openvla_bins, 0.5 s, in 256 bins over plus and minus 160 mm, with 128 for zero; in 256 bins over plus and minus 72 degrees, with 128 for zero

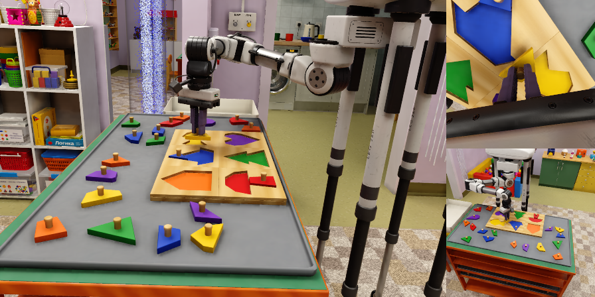R -71 -55 1058, -4 94 34, -86 -20 47, 13. Base. Camera 388, 4 -94 -34

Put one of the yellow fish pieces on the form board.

120 133 153 128 123 127 0 128 128 128
